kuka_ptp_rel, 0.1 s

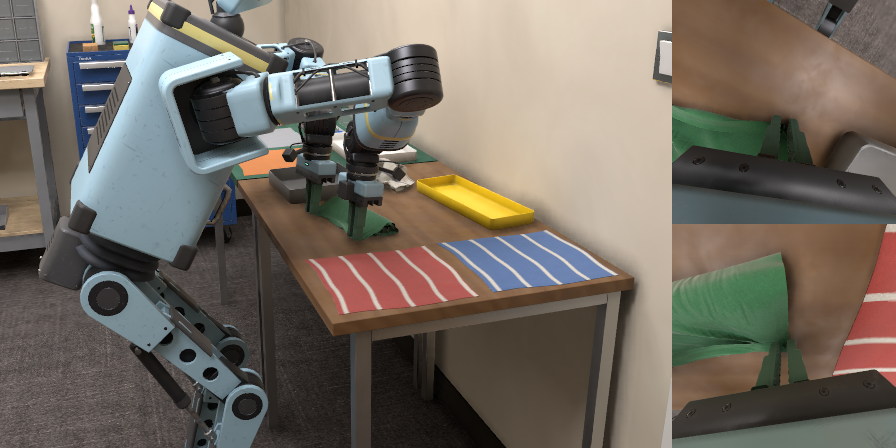R joints 133 26 -125 123 -87 60 -102, 357 -117 797, -13 -3 -99, 22 -98 0, 11. L joints 120 26 -112 128 -96 70 -66, 314 77 797, -12 -3 -99, -22 98 0, 11. Torso joints 378. Base. Camera -146 -1612 1381, 28 90 -34, 95 -30 -1

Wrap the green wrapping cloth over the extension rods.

R: PTP_REL {A1 0.19, A2 0.45, A3 0.14, A4 0.55, A5 0.55, A6 0.32, A7 -0.26}
R: GRIP(16.9)
L: PTP_REL {A1 0.07, A2 0.15, A3 0.28, A4 0.49, A5 0.63, A6 0.11, A7 0.16}
L: GRIP(17.3)
